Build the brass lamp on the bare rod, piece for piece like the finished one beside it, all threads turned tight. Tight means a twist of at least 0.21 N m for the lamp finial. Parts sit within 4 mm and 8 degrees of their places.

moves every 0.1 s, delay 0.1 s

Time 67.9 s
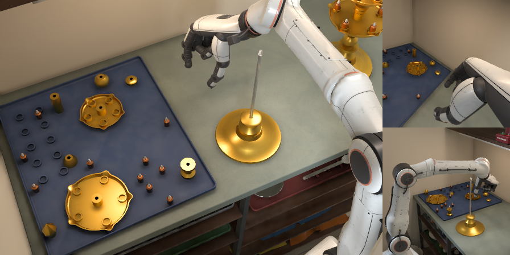C555 R502753469476595480431498573038t522524677i522605678m509562605r486557593l470555584e581688366

R451510508501500501500t500508498i501488498m500500497r500500497l500500498
R452510511t500503500i499500500m500500501r500500501l500500501
R453511514501500501500t500508500i500496500m500500499r500500499l500500499
R454511518t499500501i499505501m500500502r500500502l500500501
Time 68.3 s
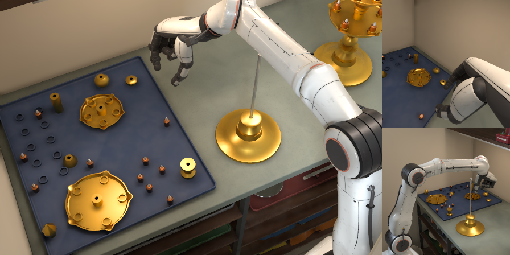C555 R480758474477595480431498572028t522531676i522599678m509562605r486557593l470555584e571693378

R457512522501500501500
R460511526
R462512529501500501500t500499500
R464512532i500501500
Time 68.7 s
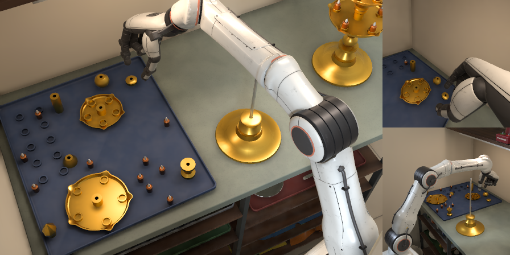C555 R461763484478595480430499572029t521531677i522602678m509562606r486557594l470555584e558705392

R467512530
R471513526
R476516517
R480520509501500501500
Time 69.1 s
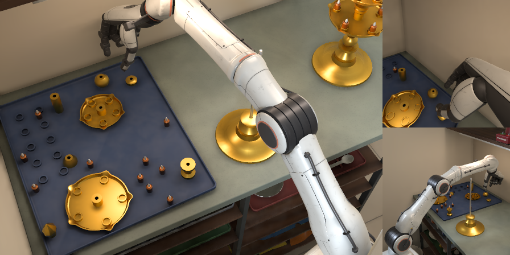C555 R447769496478596480430499571030t521531677i522603678m509562606r486557594l470555584e546723405

R486520501
R492518496
R497510496
hold
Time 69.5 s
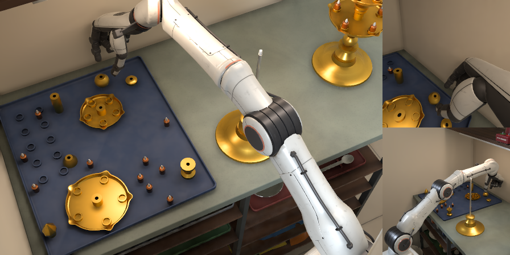C555 R442778496478595480430499571030t521531677i522603678m509562606r486557594l470555584e544725406

R501499500
hold
R500500499
R497504496
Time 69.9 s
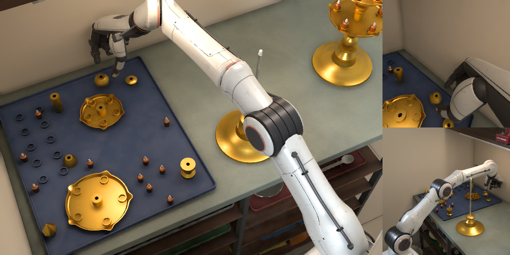C555 R441779496478596481430498571030t521531677i522603678m509562606r486557594l470555584e544725405

R493510492501501500500
R493516492
R495519494
R497519497500500500500
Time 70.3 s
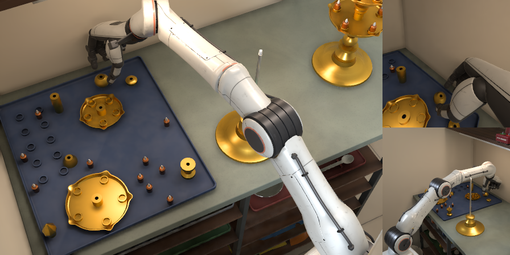C555 R438785494478596481431498572030t521531677i522603678m509562606r486557594l470555584e543723404

R498514497
R500507498
hold
hold
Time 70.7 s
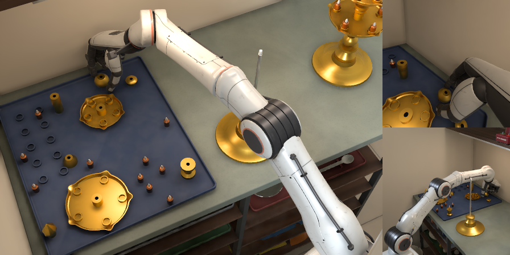C555 R438790493478596481431498572030t521531677i522603678m509562606r486557594l470555584e543724403

Rt500503500i500497500
Rt500505500i500495500
Rt500505500i500495500
Rt500504500i499495500
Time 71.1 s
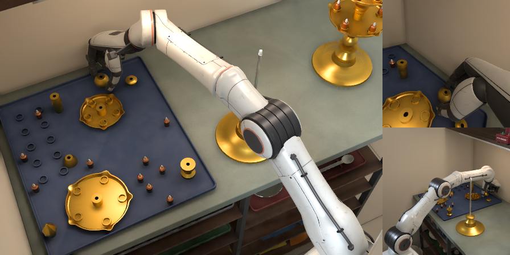C555 R438790493478596481431498572023t521536677i522598678m509562606r486557594l470555584e543724403

Rt500504500i499495500
Rt500504500i500499500
Rt500504499i501495499m500500499r500500499
Rt501511497i502487497m500500496r500500496l501501497
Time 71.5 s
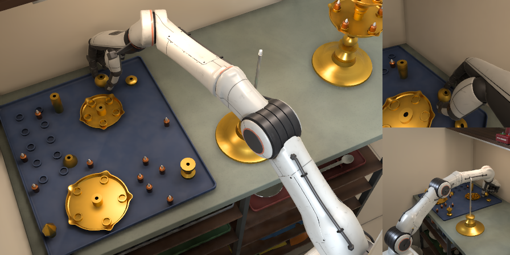C555 R438790493478596481431498572021t521537677i522598679m509562605r486557594l470555584e543724403

Rt501518495i502480494m500499495l501501496
Rt501519495i502480494m500500495r500500496
Rt502520495i503480495m500500495r500500496l501501496
Ri503481495m500500496r500500496
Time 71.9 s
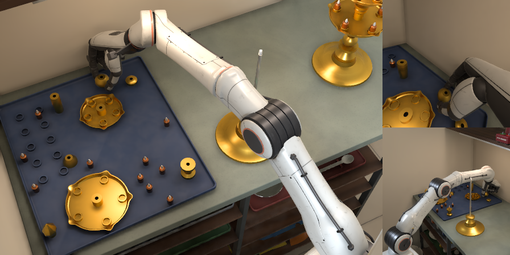C555 R438790493478596481431498572019t521537676i522595678m509562599r486557589l470557580e543724403

Rm500500496r500501496l500501497
Rm500500496r500501496l500501497
Rm500500496r499501496l500501497
Rm500500496r499501496l500501497
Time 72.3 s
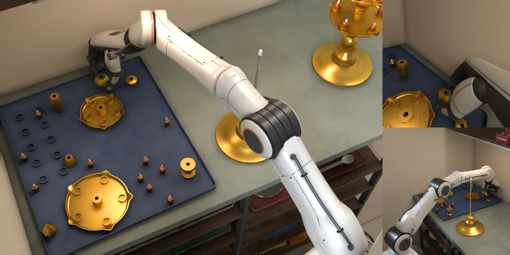C555 R438790493478596481431498572019t521538676i522595678m509562593r486558583l470558575e543724403

hold
Rm500501497r500502498l500501498
hold
R501498499m500502498r500502498
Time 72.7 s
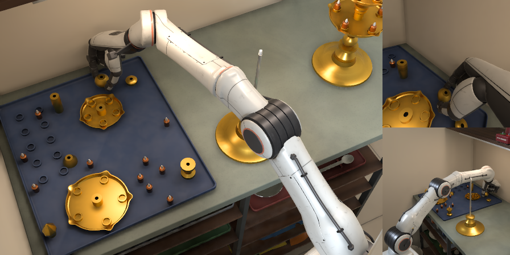C555 R438790493478596481431498572020t521538676i522595678m509562590r486559581l469560573e543724403

R502497499
hold
R501498500
hold
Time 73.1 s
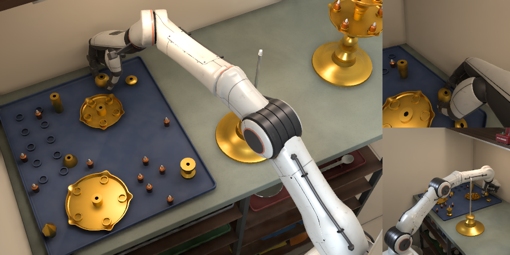C555 R438789493478596481431498572020t521538676i522595678m509564589r486560579l469560572e543723403

hold
R501488499
R503476498
R508467496
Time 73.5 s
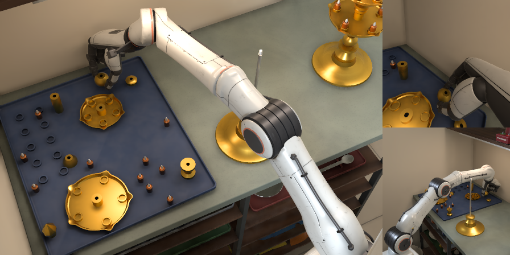C555 R438785493478596481431498572020t521538676i522595678m509564589r486560579l469560572e543722403

R514466492
R523467487
R531469483
R536470480
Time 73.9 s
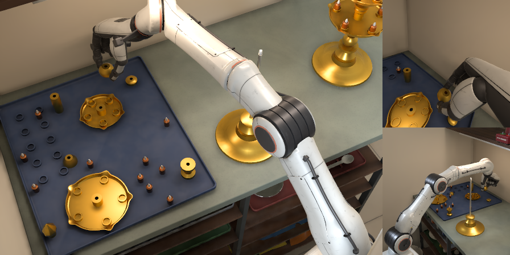C555 R447771488477596482431497572020t521538676i522595678m509564589r486560579l469560572e551711396

R538471478
R540471478499500499500
R540471479
R540471480499500499500
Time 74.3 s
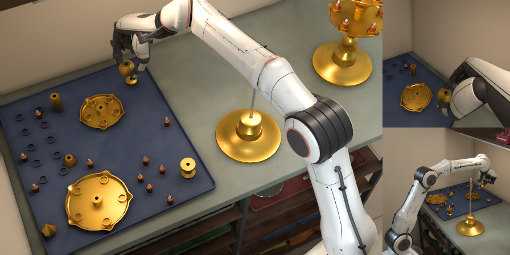C555 R463759479477596482431497573020t521538676i522595678m509564589r486560579l469560572e563697384

R541471480
R542471483
R543472484
R543472486
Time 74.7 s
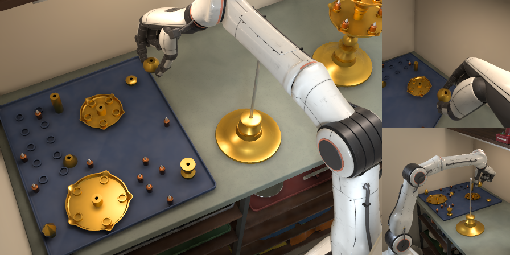C555 R484745470476596482432497573020t521538676i522595678m509564589r486560579l469560572e575690371

R544472488499500499500
R545472489
R545473490
R545473491
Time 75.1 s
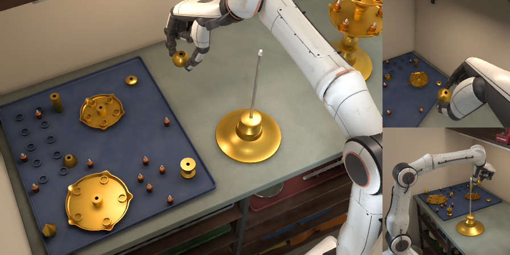C555 R501735466476595483432496573020t521538676i522595678m509564589r486560579l469560572e583687361

R545473492
R546473492499500499500
R546473493
R546473493
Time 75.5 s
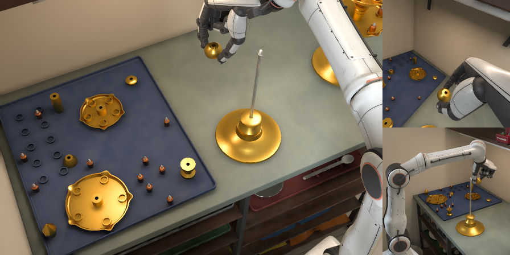C555 R520723462476595483433496574020t521538676i522595678m509564589r486560579l469560572e587685354

R546473493499500498500
R546473492
R545473493
R544475493
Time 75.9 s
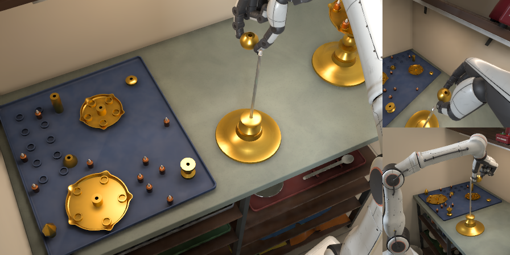C555 R542711459476596483433497574020t521538676i522595678m509564589r486560579l469560572e589685351

R542476493
R535479494
R525483494499500499500
R512490493
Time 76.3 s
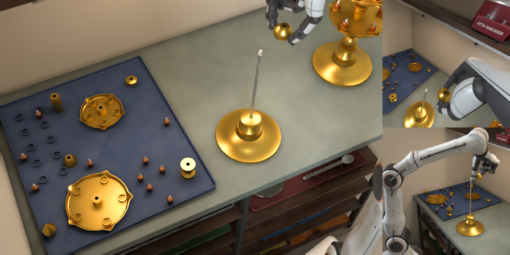C555 R555703456476596483433497574020t521538676i522595678m509564589r486560579l469560572e589685351

R500494491
R489499491
R484502492
R489502496
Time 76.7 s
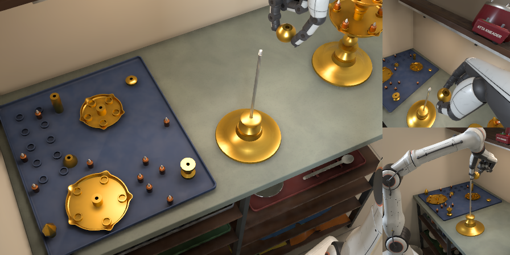C555 R551703452477596482433498574020t521538676i522595678m509564589r486560579l469560572e589685348

hold
hold
hold
hold
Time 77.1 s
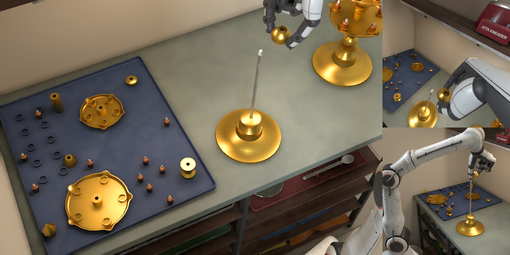C555 R551703452477596482433498574020t521538676i522595678m509564589r486560579l469560572e589685348

hold
R500499499
R500500499
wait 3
R490500496
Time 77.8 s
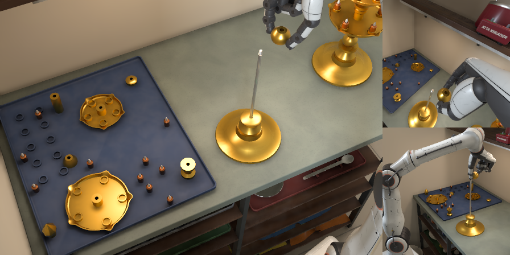C555 R551703452477596482433498574020t521538676i522595678m509564589r486560579l469560572e589685348

R481500492t503520495r499501500
R478500490
R480500491
R487501494
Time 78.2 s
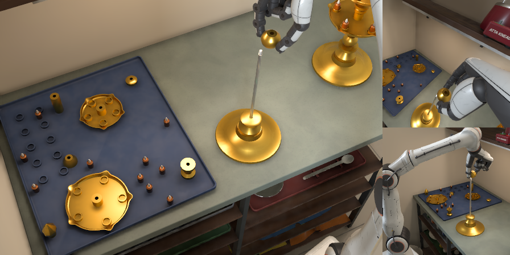C555 R542703449478596482433498574020t522538676i522595678m509564589r485561580l469560572e589685344

R495503497
R500504499
R500504499500500501500
R501502499
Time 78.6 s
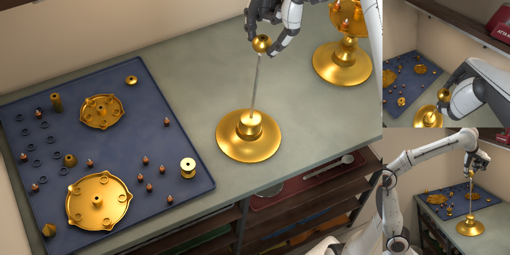C555 R540705448477596482433498574020t522538676i522595678m509564589r485561580l469560572e590685343

R502500500
R501500501
hold
R499500501
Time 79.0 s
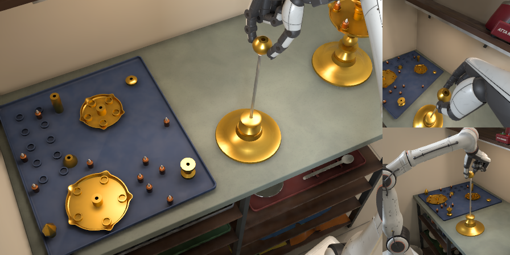C555 R540706448477596482433498574020t522538676i522595678m509564589r485561580l469560572e590685343

R498500500
hold
R500500498
R501500498
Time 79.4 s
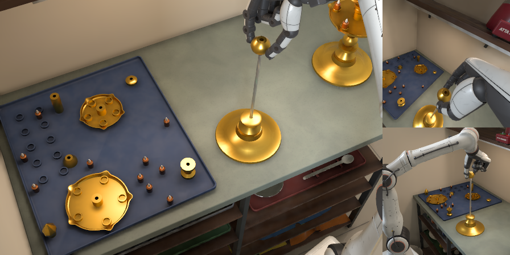C555 R540706448477596482433498574020t522538676i522595678m509564589r485561580l469560572e590685343

R502500499
R501501500
R501502500
hold
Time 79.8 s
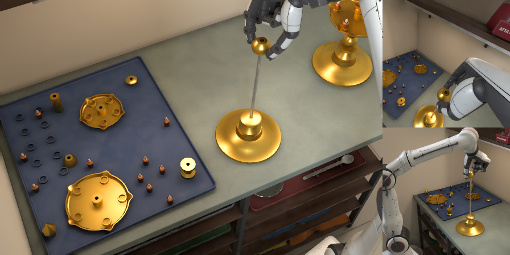C555 R540706448477596482433498574020t522538676i522595678m509564589r485561580l469560572e590685342

hold
hold
R500502501
R500503501
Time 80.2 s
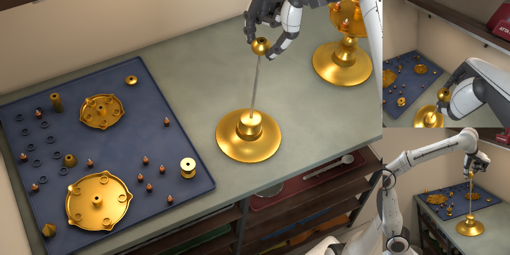C555 R540707448477596482433498574020t523538676i522595678m509564589r485561580l469560572e590685342

R501503500
hold
hold
R500501501
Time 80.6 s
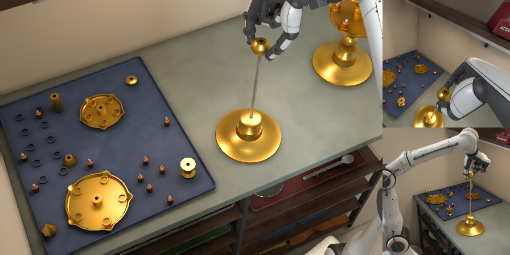C555 R540707448477596482433498574019t523538676i522595678m509564589r485561580l469560572e590685342

R499501502
R499501501t500520495
R499501499
R500501498
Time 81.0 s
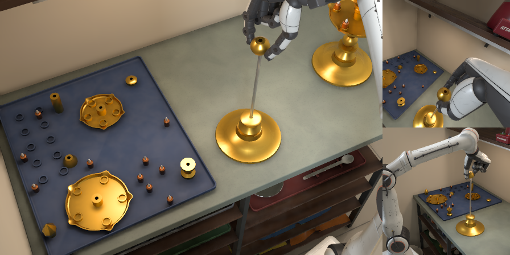C555 R540707448477596482433498574019t522538676i522594678m509564589r485561580l469560572e590685342

R502500498
R503500499
hold
R502500501
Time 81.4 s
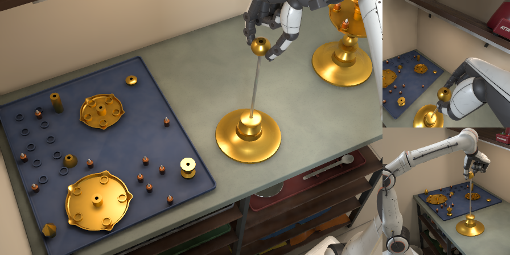C555 R540707448477596482433498574019t521539676i522595678m509564589r485561580l469560572e590685342

R502500501
R501500501
R500499501
R499498501
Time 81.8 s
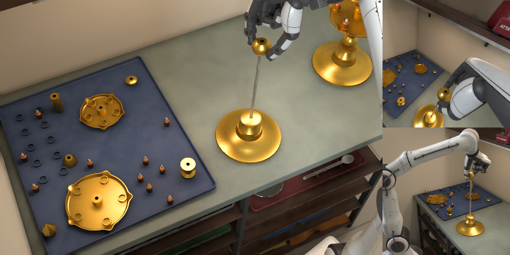C555 R540708448477596482433498574019t521539676i522595678m509564589r485561580l469560572e590685342

R498499500
hold
R500500499
R501500499
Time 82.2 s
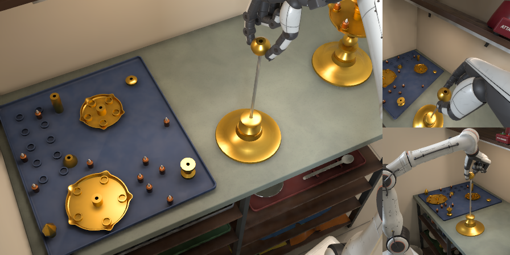C555 R540708448477596482433498574019t521539676i522595678m509564589r485561580l469560572e590685342

R501500499
R501500499
hold
hold
R500500500
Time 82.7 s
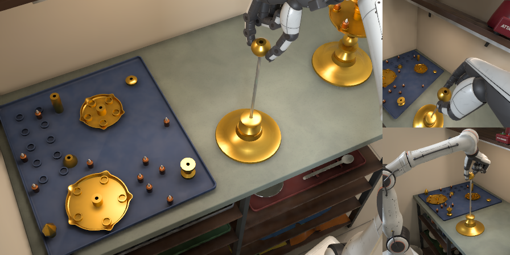C555 R540708448477596482433498574019t521539676i522595678m509564589r485561580l469560572e590685342

hold
R500501500
R500502499
R501504499
R501504499
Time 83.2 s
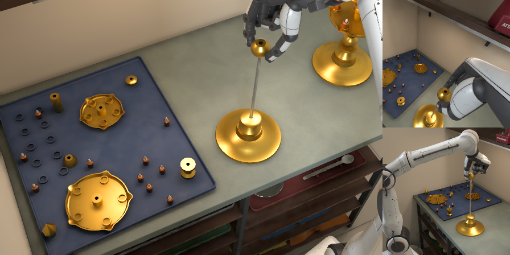C555 R540709448477596482433498574019t521539676i522595678m509564589r485561580l469560572e590685341

R500504500
R499504500
R499506499
R500507499
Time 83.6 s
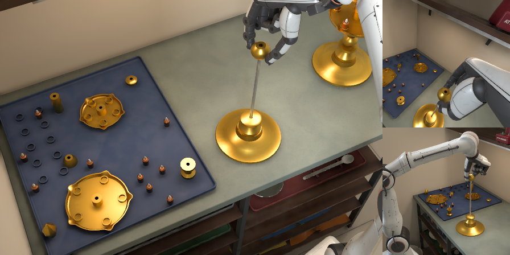C555 R540712448477596482433498574019t520539676i522595678m509564589r485561580l469560572e590685341

R500507499
R500508499
R500512499
R500518499
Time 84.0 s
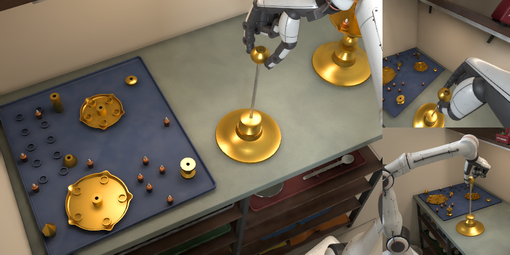C555 R540716448477596482433498574019t520539676i522595678m509564589r485561580l469560572e590685339

R500527499
R500535499
R500541499
R500542499t504519495i502482496
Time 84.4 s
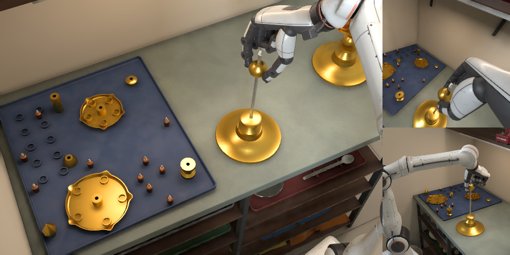C555 R540731448477596482433498574019t520539676i522595678m509564589r485561580l469560572e590686337

R500542499
R500543499
R500543499
R500543499
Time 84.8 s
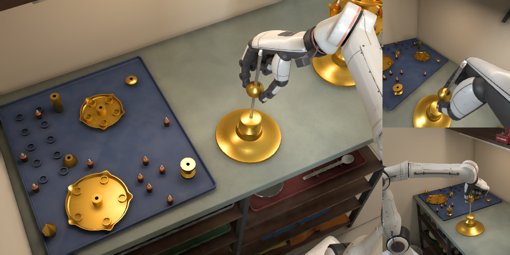C555 R540749448477595482433498574019t521539676i521595678m509564589r485561580l469560572e590686336

R500541499
R500538499
R500530499
R500520499
